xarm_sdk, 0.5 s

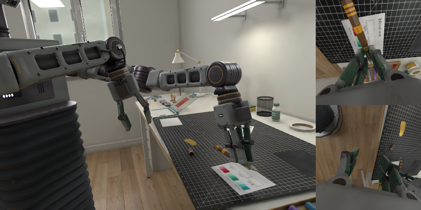R 496 146 161, 22 14 -96, 81 52 27, 61. L 804 199 73, 25 -20 -95, 57 82 -2, 15. Camera 887 -327 346, -53 82 -22, 84 53 -8
right.set_servo_cartesian([496.3, 145.6, 160.7, 164.6, 0.0, 122.9])
right.set_gripper_position(459)
left.set_servo_cartesian([803.6, 199.4, 73.5, -178.5, 18.9, 145.6])
left.set_gripper_position(117)

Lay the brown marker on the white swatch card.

right.set_servo_cartesian([496.3, 146.7, 160.4, 164.8, 0.4, 122.9])
left.set_servo_cartesian([815.2, 190.1, 42.7, -180.1, 20.2, 147.2])
left.set_gripper_position(0)
